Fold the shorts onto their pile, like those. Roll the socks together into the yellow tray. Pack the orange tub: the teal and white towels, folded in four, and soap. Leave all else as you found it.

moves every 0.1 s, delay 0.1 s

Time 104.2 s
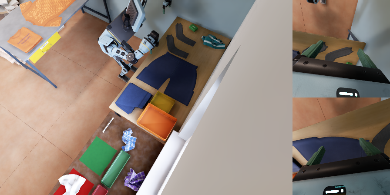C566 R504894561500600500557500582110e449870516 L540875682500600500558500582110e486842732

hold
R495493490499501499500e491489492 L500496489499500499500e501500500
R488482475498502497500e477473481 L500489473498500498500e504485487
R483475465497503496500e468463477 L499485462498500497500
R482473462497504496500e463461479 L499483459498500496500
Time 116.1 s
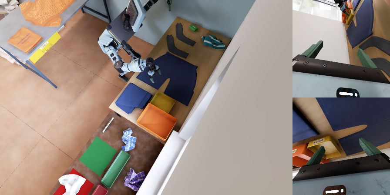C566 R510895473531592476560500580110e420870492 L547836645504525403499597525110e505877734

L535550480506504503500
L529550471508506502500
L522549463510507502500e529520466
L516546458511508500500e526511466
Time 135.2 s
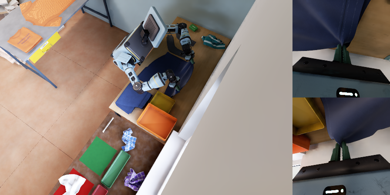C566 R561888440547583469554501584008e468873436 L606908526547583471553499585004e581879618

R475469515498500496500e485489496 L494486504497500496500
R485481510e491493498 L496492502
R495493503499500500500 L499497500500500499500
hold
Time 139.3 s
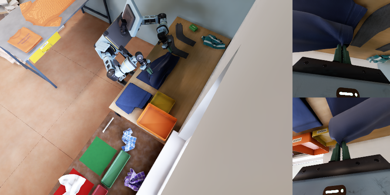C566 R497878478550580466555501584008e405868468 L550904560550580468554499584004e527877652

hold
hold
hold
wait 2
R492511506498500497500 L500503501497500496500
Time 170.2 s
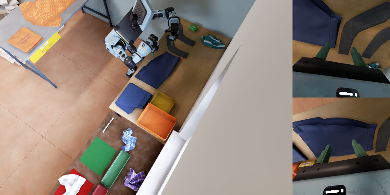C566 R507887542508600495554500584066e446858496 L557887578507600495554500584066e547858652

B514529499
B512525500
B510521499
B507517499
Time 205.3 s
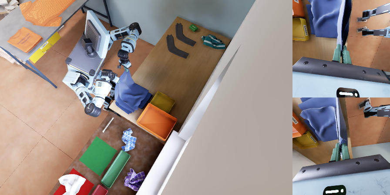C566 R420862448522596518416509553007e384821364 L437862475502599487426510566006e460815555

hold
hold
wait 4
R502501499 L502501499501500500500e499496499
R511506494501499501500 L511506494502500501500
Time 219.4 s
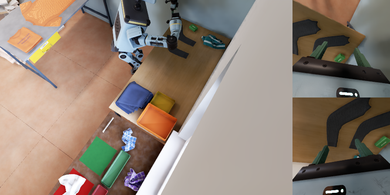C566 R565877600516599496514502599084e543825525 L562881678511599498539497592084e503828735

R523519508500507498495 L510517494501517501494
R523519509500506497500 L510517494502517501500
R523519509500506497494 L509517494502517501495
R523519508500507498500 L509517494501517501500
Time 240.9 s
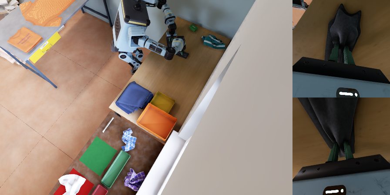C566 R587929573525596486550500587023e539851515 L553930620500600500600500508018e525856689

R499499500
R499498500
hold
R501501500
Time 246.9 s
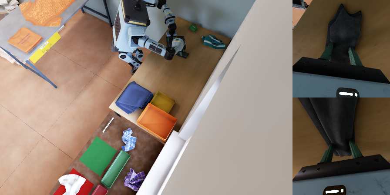C566 R587929573525596486550500587050e539851515 L553930620500600500600500508050e525856689

R500466501499500499500 L500466500
R500459501 L500458499
R497462501500499500503 L500461502500501500508
R492469505500494502500e499483496 L506470515498503500500
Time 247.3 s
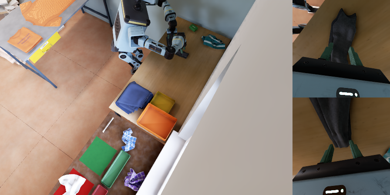C566 R586915573526595485550500587050e539846513 L553916620500600500600500508050e525850691

R486478510500490504500e500486498 L512481528496504501515
R482482512500488505500e500490498 L514485534495505501500e492491531
R481482512501487505504e499491498 L514486534495506501508
R482480511501487505500 L514485533496506500500
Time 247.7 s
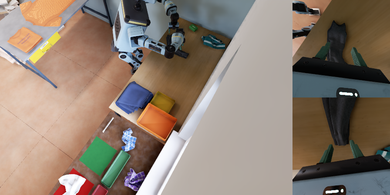C566 R580905577523597489536502593057e538840512 L558906632500600494600500501074e523844701

R482482511501488505500 L514486533496505500509
R483481512501488505500 L514485534495505500500
R482481512501487505504 L514486534495505501508
R482481512501487505500 L514486534496505501500
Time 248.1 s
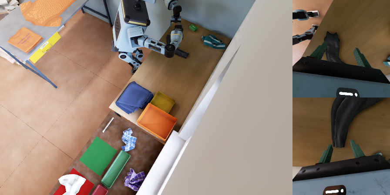C566 R572896582517598495517502599061e538836511 L565900647498599487600501492091e519842713

R482481511500488505503 L514486533496505500509
R482481511500488505500 L513486533495505500500
R481481512501487505500 L513485534495505500509e492494514
R481481512501487505500e502490505 L514485534496506500500e492493511
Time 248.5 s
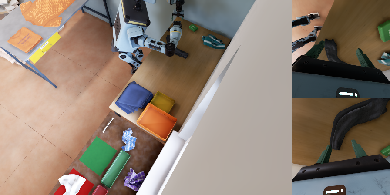C566 R564888587511599498497502600064e539833513 L571894661496598480599501484108e514842721

R483483510501489505500e502490506 L513486531496505500500e495496507
R490489506501493503500 L507492519
R497497502500498501503 L502499507
L500500500500501500500
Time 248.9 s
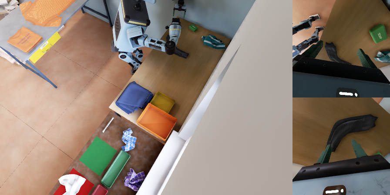C566 R558882591506600501483500599065e539830514 L575889672495597476598500479110e512840725

R501501500500500500500 L500500499
R500501500
hold
hold
R498510515499501501497
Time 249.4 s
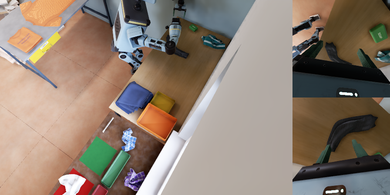C566 R558882591506600501483500599067e539830515 L575889672495597476598500478110e512840725

R496521530498502501500
R495525535498502501500
R495524535499502501497
R495524534499502501500e510508535
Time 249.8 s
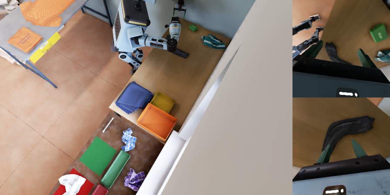C566 R557889601504600498486502599064e544833525 L575889672495597476598500478110e512840725

R495524534498501500500
R495523535498501500500
R494524535498502501496
R495524534499502501500
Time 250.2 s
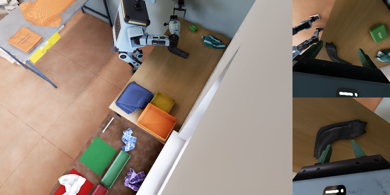C566 R554900617503600495488505599061e548837542 L575889672495597476598500478110e512840725

R495524534499502501500
R495524534499502500500
R495524532499502500500e496512536
R497523520
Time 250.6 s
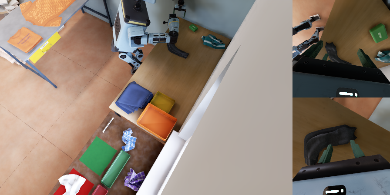C566 R552910632501600493491507599057e548845559 L575889672495597476598500478110e512840725

R499521506500500500497
R500521499500500500497
R500520499
R500520500
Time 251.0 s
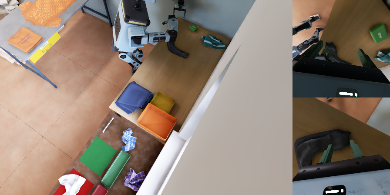C566 R551920637500600492492508599054e547850566 L575889672495597476598500478110e512840725

R500519500
R500512500
R500504500
hold
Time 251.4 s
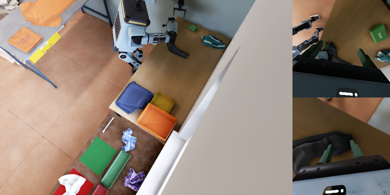C566 R551928637500600492492508599054e546854566 L575889672495597476598500478110e512840725

hold
R500502500
R500507500500499500500
R500509500
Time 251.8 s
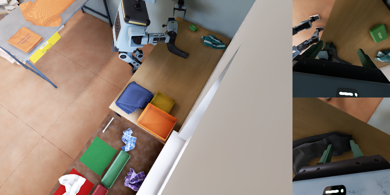C566 R551929637501600492492508599054e546854566 L575889672495597476598500478110e512840725

R500506500
R500503500
hold
R500502500500500500500
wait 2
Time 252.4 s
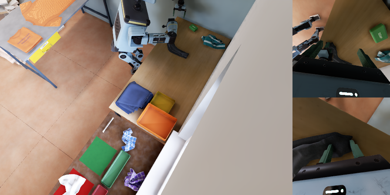C566 R551930637500600493491507599054e546856566 L575889672495597476598500478110e512840725

hold
R500502500500500500496
R500501500499500500500
R500501499499500500494
R500502499499500500500
R500502499499500499495
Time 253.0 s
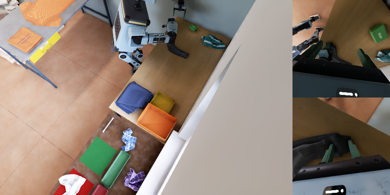C566 R551930637500600492491508599044e546856567 L575889672495597476598500478110e512840725

R500502499498500499500
R500502499498500500495
hold
R501501499499500500495
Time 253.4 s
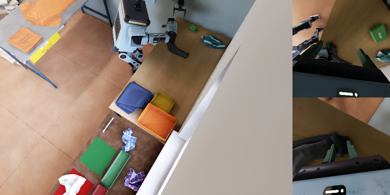C566 R551930637501600491491509599034e546856567 L575889672495597476598500478110e512840725

hold
R500502499499500500494
R500502500498500500500
R500502500498500500495
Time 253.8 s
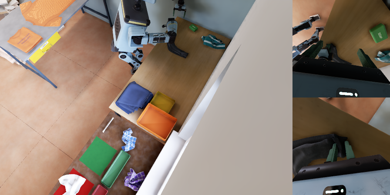C566 R551930637501599490491510599024e546856568 L575889672495597476598500478110e512840725

hold
R500501499499500500495
hold
R500502500499500499495
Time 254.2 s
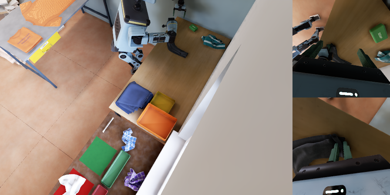C566 R551930637501599488491512599014e546856569 L575889672495597476598500478110e512840725

hold
R500502500499500500497
hold
hold
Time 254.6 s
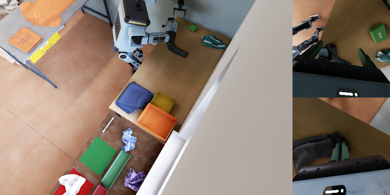C566 R551930637501599487492514599006e545856570 L575889672495597476598500478110e512840725

R500502500499500500500
hold
hold
hold
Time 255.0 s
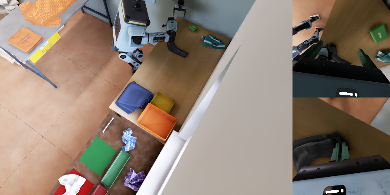C566 R551930637501599485492515599006e545856571 L575889672495597476598500478110e512840725

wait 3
R500498499506500501500
R500494499511500501500
R501492498513500501500
R501491499513500501500
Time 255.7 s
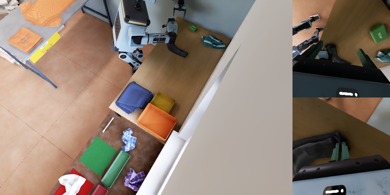C566 R551929637500600496491504600006e546856565 L575889672495597476598500478110e512840725

R500491499513500502500
R500491498513500502500
R501493495515500501500
R501495493517500501500
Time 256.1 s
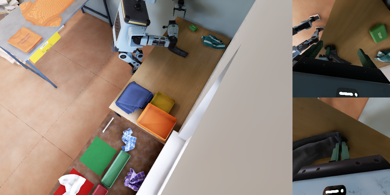C566 R551925636498599516492484598006e547857553 L575889672495597476598500478110e512840725

R500496492517500502500
R501496491517500502490e492508462
R501496491517500502500e490508462
R500496491517500502500e488511464
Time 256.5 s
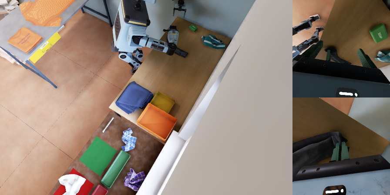C566 R552923632496591541492458591005e544860536 L575889672495597476598500478110e512840725

R501499492517500501500e486513468
R501502492516500501500
R501504491515500502500
R501505491515500502500
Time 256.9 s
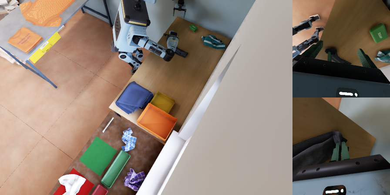C566 R552923629495578562493437578005e538866521 L575889672495597476598500478110e512840725

R501504491515500501500
R501503492514500501500
R500503495509501501500
hold
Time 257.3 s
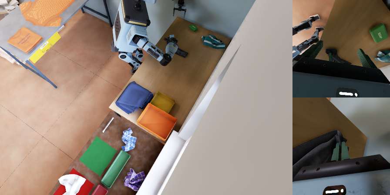C566 R553924625493563577495422563005e531872512 L575889672495597476598500478110e512840725

hold
hold
R500500500
hold
R500500498
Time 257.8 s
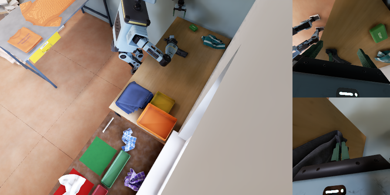C566 R552924625494562578495422562005e530873511 L575889672495597476598500478110e512840725

R501501495498499500500
R501502492497499500500
R501503491497500499500
R500502492497500499515
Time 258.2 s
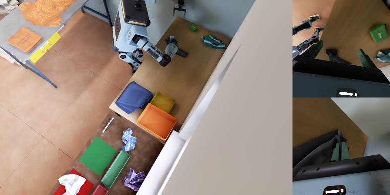C566 R553925622493565576495424564005e529872510 L575889672495597476598500478110e512840725

R500499495499500500505
R500498498500500500513
R500499498
R501497495499500500500
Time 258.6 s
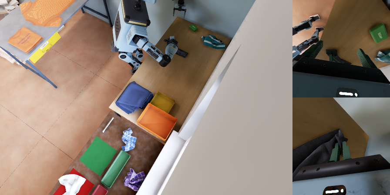C566 R553925620494566575494425566017e529871509 L575889672495597476598500478110e512840725

R501493490
R501491487498500500500
R501491486498500500500e498488491
R502491486498500500500
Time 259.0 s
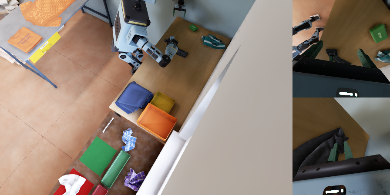C566 R553922616494568573494426567018e528869506 L575889672495597476598500478110e512840725

R501490487498500500500
R500492491494500500507
R500493500488499499500
R499495506484499499513
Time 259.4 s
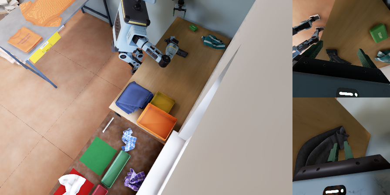C566 R554918611494573568494432573025e527864502 L575889672495597476598500478110e512840725

R500495507483500499500
R500495506482500498507
R499494506482500498500
R500494506483500498508
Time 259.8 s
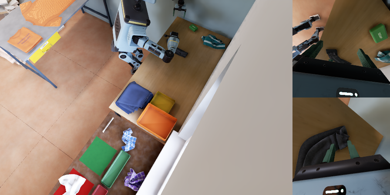C566 R553916614496588547492453588039e536858512 L575889672495597476598500478110e512840725

R500494505483500499500e518483531
R499493505483500499507e517481534
R499493506482500498500
R500493506483500498507
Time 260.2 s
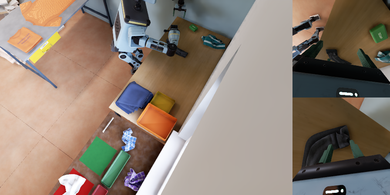C566 R553913616498598522492478597054e544851525 L575889672495597476598500478110e512840725

R500493505483500499500
R499494504487500499500
R499497502494500499500
hold
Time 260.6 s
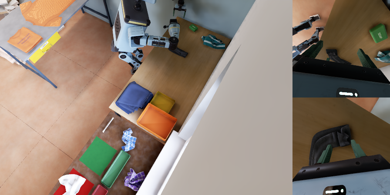C566 R553910618500600501491499600061e548846540 L575889672495597476598500478110e512840725

hold
hold
R500504503493500499500
R500509505486500499497
